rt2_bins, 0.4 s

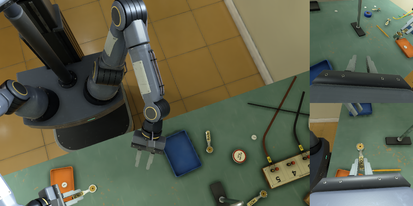R 504 1 105, -10 61 -78, 99 16 0, 14. L 462 242 90, 63 -41 -66, -49 -87 7, 29. Base. Camera 549 260 1109, -28 8 -96, 27 96 0

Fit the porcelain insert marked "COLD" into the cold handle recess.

0 134 181 96 128 128 128 255 130 204 127 132 135 175 188 128 128 128
